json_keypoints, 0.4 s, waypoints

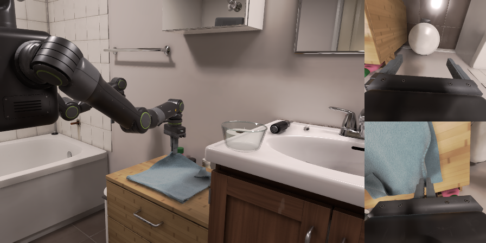R 669 -136 79, 0 -1 -100, 21 98 -1, 4. L 641 235 156, 0 0 -100, 0 100 0, 110. Camera -243 -932 479, 75 62 -21, 64 -77 3
{"right": {"points": [669.3, -134.9, 198.9, 666.7, -147.7, 79.0, 671.9, -123.8, 78.9]}, "left": {"points": [640.9, 235.2, 275.8, 640.7, 300.3, 155.9, 640.7, 170.3, 155.7]}}

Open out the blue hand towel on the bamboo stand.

{"right": {"points": [685.8, -117.5, 158.3, 696.3, -128.9, 38.6, 696.5, -102.7, 39.0]}, "left": {"points": [640.8, 235.1, 275.8, 640.7, 300.2, 155.9, 640.7, 170.2, 155.8]}}
